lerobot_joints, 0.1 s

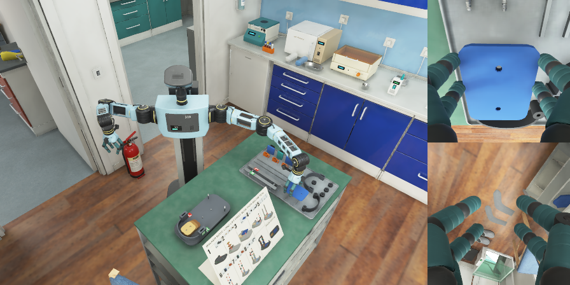R joints 99 115 -74 138 -74 109 130, 252 -399 175, 0 0 -100, 26 97 0, 37, tips 19 -26 131, 19 27 131, -19 27 131, -19 -27 131. L joints 94 68 -99 44 -85 87 112, 464 631 67, 0 0 -100, -71 70 0, 81, tips 19 49 131, 19 -48 131, -19 -48 131, -19 49 131. Torso joints 689. Base. Camera 1458 184 1314, -74 0 -67, 1 100 -1
{"right_j1.pos": 98.7, "right_j2.pos": 114.7, "right_j3.pos": -74.1, "right_j4.pos": 137.8, "right_j5.pos": -74.3, "right_j6.pos": 108.6, "right_j7.pos": 130.2, "right_grip.pos": 33, "right_thumb_x.pos": 18.6, "right_thumb_y.pos": -26.5, "right_thumb_z.pos": 130.7, "right_index_x.pos": 18.6, "right_index_y.pos": 26.7, "right_index_z.pos": 131.4, "right_middle_x.pos": -18.6, "right_middle_y.pos": 26.7, "right_middle_z.pos": 131.4, "right_ring_x.pos": -18.6, "right_ring_y.pos": -26.8, "right_ring_z.pos": 131.4, "left_j1.pos": 93.6, "left_j2.pos": 68.3, "left_j3.pos": -98.8, "left_j4.pos": 44.4, "left_j5.pos": -85.5, "left_j6.pos": 87.1, "left_j7.pos": 111.6, "left_grip.pos": 72, "left_thumb_x.pos": 18.5, "left_thumb_y.pos": 48.9, "left_thumb_z.pos": 131.0, "left_index_x.pos": 18.6, "left_index_y.pos": -48.3, "left_index_z.pos": 131.2, "left_middle_x.pos": -18.6, "left_middle_y.pos": -48.5, "left_middle_z.pos": 131.1, "left_ring_x.pos": -18.6, "left_ring_y.pos": 48.7, "left_ring_z.pos": 131.1, "t1.pos": 689.1, "forward.pos": 0.0, "left.pos": 0.0, "turn_left.pos": 0.0}

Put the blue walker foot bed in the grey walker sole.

{"right_j1.pos": 98.7, "right_j2.pos": 114.8, "right_j3.pos": -74.1, "right_j4.pos": 137.8, "right_j5.pos": -74.3, "right_j6.pos": 108.5, "right_j7.pos": 130.2, "right_grip.pos": 34, "right_thumb_x.pos": 18.6, "right_thumb_y.pos": -27.4, "right_thumb_z.pos": 131.2, "right_index_x.pos": 18.6, "right_index_y.pos": 26.7, "right_index_z.pos": 131.4, "right_middle_x.pos": -18.6, "right_middle_y.pos": 26.7, "right_middle_z.pos": 131.4, "right_ring_x.pos": -18.6, "right_ring_y.pos": -26.7, "right_ring_z.pos": 131.4, "left_j1.pos": 94.2, "left_j2.pos": 68.6, "left_j3.pos": -98.8, "left_j4.pos": 45.0, "left_j5.pos": -85.8, "left_j6.pos": 87.6, "left_j7.pos": 111.7, "left_grip.pos": 59, "left_thumb_x.pos": 18.3, "left_thumb_y.pos": 40.0, "left_thumb_z.pos": 132.1, "left_index_x.pos": 18.6, "left_index_y.pos": -33.4, "left_index_z.pos": 131.7, "left_middle_x.pos": -18.6, "left_middle_y.pos": -33.5, "left_middle_z.pos": 131.6, "left_ring_x.pos": -18.6, "left_ring_y.pos": 33.7, "left_ring_z.pos": 131.7, "t1.pos": 689.1, "forward.pos": 0.0, "left.pos": 0.0, "turn_left.pos": 0.0}
